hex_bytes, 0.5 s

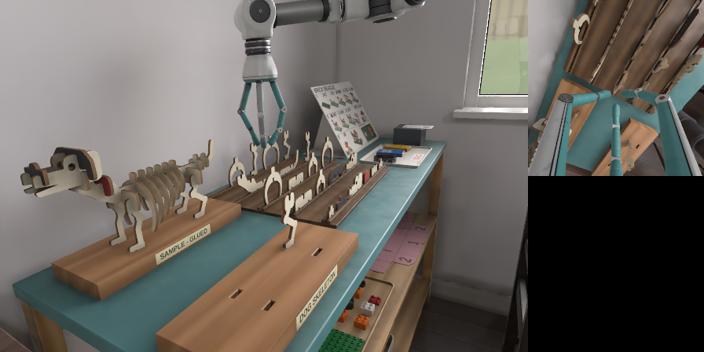R -8 173 857, 2 100 -1, 85 -2 -53, 23, tips 0 -18 199, 16 9 200, -16 9 200. Base. Camera 342, -1 29 96, 100 5 0

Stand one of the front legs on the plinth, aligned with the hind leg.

C7B43A8528247F27E2DD7800800800800800800800800800800800800
